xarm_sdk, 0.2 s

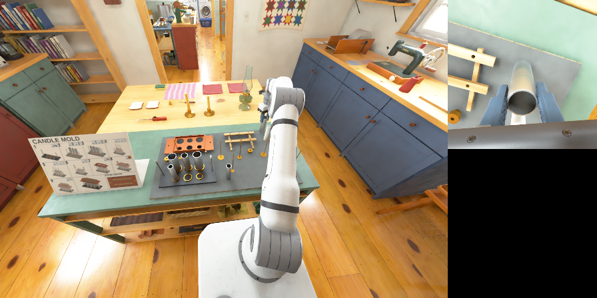R 739 -212 135, 0 0 -100, 37 -93 0, 35. Base. Head -7 49. Camera 2 140 739, 65 -8 -75, -12 -99 0
arm.set_servo_cartesian([739.0, -211.6, 135.0, 179.9, -0.1, 21.7])
arm.set_gripper_position(267)
base.move(0.0, 0.0, 0.0)
head.move(-7.0, 49.0)

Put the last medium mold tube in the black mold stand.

arm.set_servo_cartesian([732.8, -201.5, 182.1, 179.9, -0.2, 21.7])
arm.set_gripper_position(188)
base.move(0.1, 0.0, 0.0)
head.move(-6.9, 49.0)
